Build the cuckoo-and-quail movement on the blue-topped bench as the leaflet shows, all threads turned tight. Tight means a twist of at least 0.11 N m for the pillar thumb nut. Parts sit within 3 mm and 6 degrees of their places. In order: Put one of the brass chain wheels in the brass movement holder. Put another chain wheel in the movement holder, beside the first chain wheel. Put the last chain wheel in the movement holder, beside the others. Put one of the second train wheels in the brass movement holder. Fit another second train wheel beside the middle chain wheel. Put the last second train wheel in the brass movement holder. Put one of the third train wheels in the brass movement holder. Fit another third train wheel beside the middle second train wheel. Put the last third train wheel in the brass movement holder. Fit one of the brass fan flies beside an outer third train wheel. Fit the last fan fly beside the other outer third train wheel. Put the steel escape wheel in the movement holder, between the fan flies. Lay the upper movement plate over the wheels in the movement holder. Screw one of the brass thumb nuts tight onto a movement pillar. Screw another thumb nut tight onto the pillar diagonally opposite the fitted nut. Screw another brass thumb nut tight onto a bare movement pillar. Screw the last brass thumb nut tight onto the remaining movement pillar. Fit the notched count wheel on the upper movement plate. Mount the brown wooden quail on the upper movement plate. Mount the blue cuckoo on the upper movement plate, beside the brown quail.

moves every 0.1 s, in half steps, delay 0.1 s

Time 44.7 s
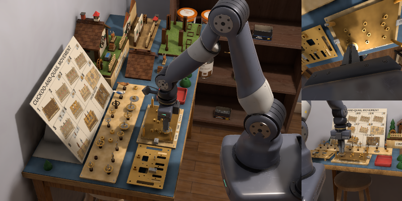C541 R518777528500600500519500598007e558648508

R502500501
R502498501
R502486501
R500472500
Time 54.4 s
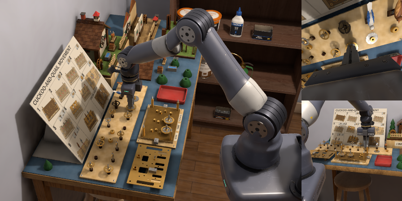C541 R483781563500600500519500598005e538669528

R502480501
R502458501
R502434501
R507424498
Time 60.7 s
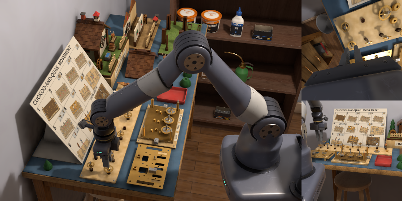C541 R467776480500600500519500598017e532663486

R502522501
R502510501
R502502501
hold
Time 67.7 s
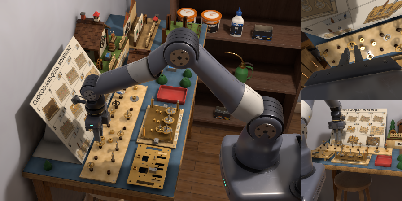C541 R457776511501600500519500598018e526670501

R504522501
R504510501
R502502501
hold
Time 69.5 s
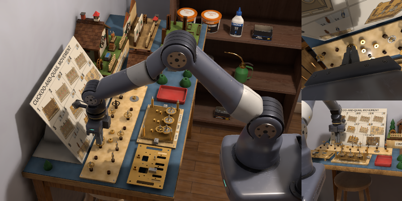C541 R457780511500600500519500598005e524672501

R502492501
R502480501
R502458501
R502436501
R508426502
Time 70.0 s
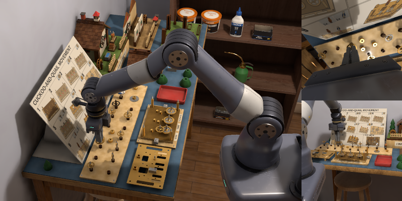C541 R457776511500600500519500598005e526670501

R514434508
R532450518
R555474531
R575490542
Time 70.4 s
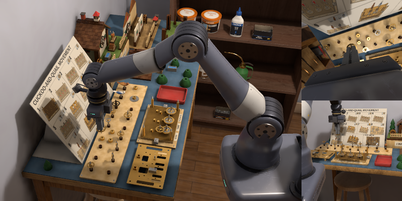C541 R460762513500600500519500598005e533663501

R586496547
R589498550
R591498551
R593498551
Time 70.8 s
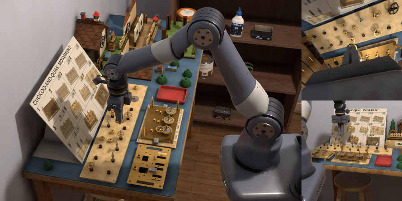C541 R478761523500600500519500598005e544655505

R591498551
R593498551
R593498551
R586500547
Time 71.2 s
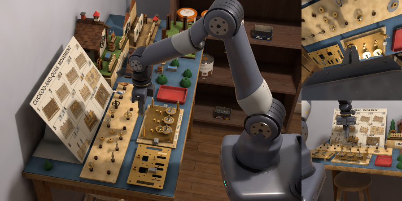C541 R498761534500600500519500598005e556648508

R575504542
R557516532
R532532518
R514540508
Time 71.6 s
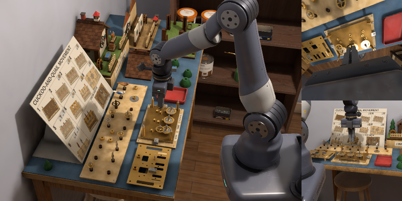C541 R514763543500600500519500598005e564646511

R504536501
R500526500
R500512500
R500504500
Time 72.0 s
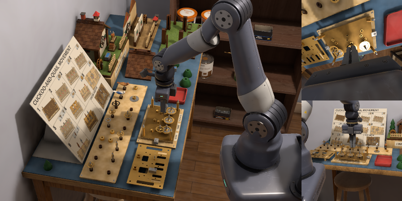C541 R515771544500600500519500598005e561648514

hold
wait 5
R501500498
hold
hold
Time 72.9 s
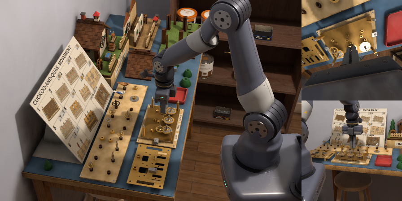C541 R515771544500600500519500598005e560648514

hold
R502508501
R502516501
R500518500
R500518500
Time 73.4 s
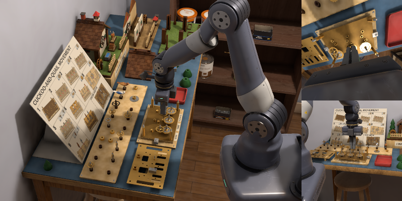C541 R515773544500600500519500598005e559649515

R500516500
R502512501
R500508500
R500504500
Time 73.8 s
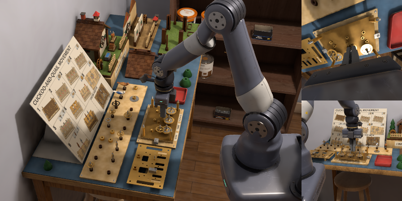C541 R515777544500600500520500598005e557650516

hold
hold
R500502500500500500513
hold
hold
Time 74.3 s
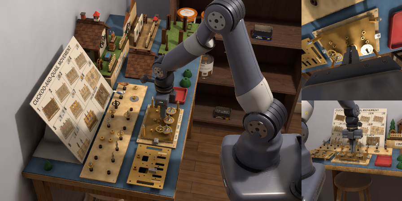C541 R515777544500600500520500598007e556651517

hold
R502492501
R502480501
R498468501
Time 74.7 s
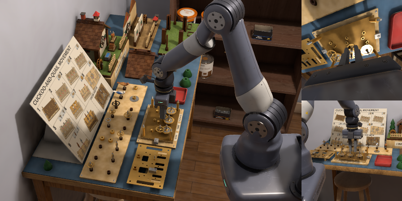C541 R515777544500600500519500598018e557651516

R491456502
R474458503
R452476506
R428494512
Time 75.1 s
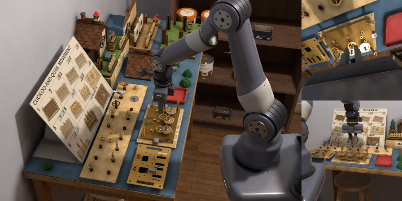C541 R513769544500600500519500598018e560648514

R409502517
R406504515
R404504515
R417508513
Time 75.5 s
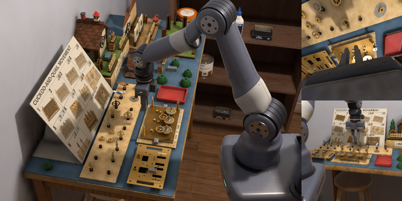C541 R495768547501600500519500598018e550654517

R440518511
R465530506
R485542502
R498544501
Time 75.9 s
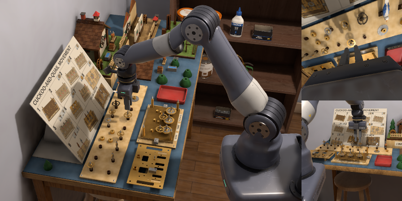C541 R481771549501600500519500598018e540663519

R502534501
R502522501
R502510499
hold
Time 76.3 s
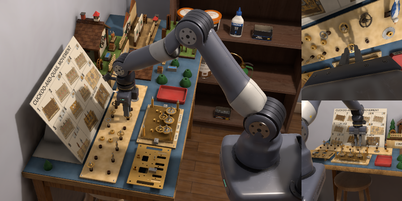C541 R480780550500600500519500598018e536666521

hold
hold
R502500501500500500482
hold
hold
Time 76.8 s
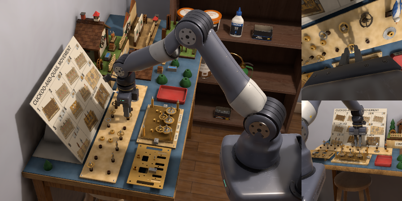C541 R480781550500600500519500598013e536666521

hold
hold
hold
R500490500
R500478500
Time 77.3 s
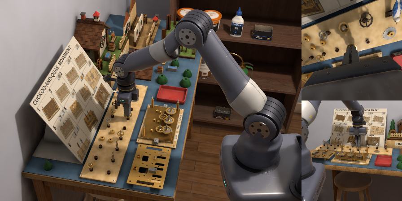C541 R480781550500600500519500598005e536667521

R502456501
R502430501
R508420500
R522432503
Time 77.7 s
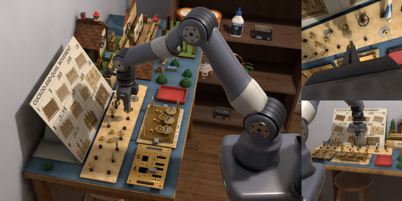C541 R480772550500600500519500598005e540662519

R545456509
R573478514
R595492518
R602498520
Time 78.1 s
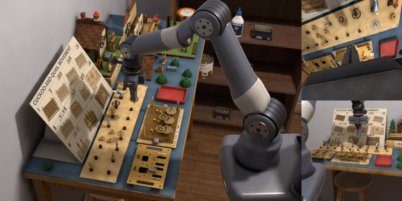C541 R489762552500600500519500598005e549655517

R602500520
R597500517
R578512513
R548530508
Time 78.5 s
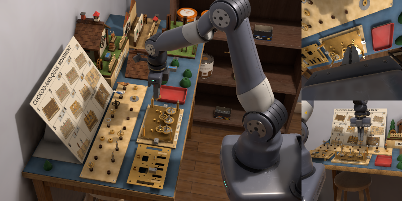C541 R511762556500600500519500598005e562648517

R524540505
R508540502
R500528500
R501516498
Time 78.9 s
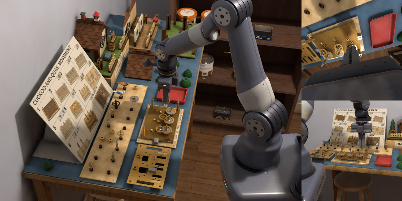C541 R518768557500600500519500598005e561650520

hold
hold
R500500500
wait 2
R500506500
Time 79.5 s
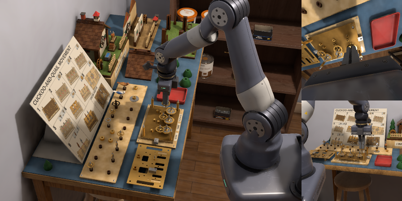C541 R518771557500600500519500598005e560650521

R502516501
R502520501
R501518498
R501514498
